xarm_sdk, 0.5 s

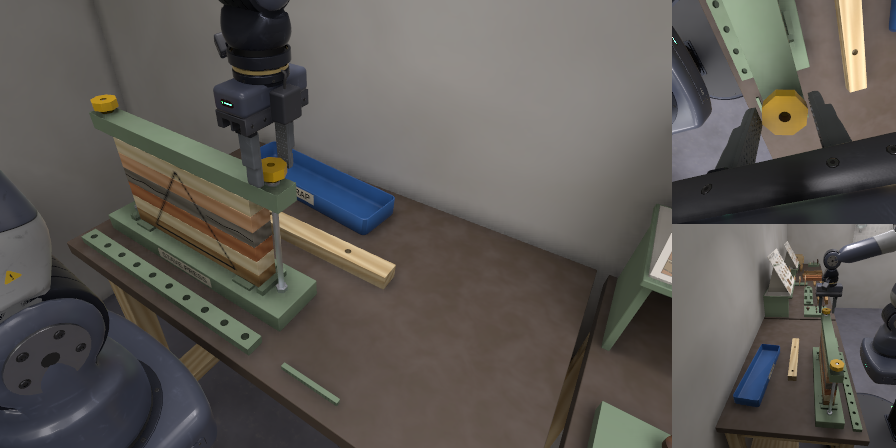R 371 -15 1071, 1 0 -100, 100 1 1, 48. Base. Camera 26 -363 1363, 64 45 -62, 58 -81 2
arm.set_servo_cartesian([371.4, -15.1, 1070.5, 179.6, 0.2, 90.8])
arm.set_gripper_position(370)
base.move(0.0, 0.0, 0.0)

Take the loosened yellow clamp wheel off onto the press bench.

arm.set_servo_cartesian([371.8, -14.9, 1069.8, 179.7, -0.2, 23.3])
base.move(0.1, -0.2, 0.0)
